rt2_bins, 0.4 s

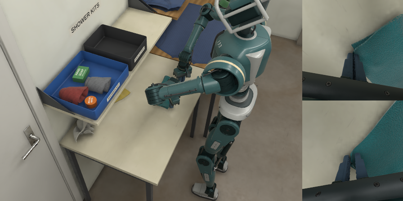R 351 -128 797, 3 7 -100, 57 82 7, 13. L 332 76 796, 5 -6 -100, 70 -71 8, 2. Base. Camera -87 1227 2255, 28 -59 -76, -91 -42 -1

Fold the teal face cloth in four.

0 129 129 128 127 128 128 239 128 128 128 128 128 128 247 128 128 128
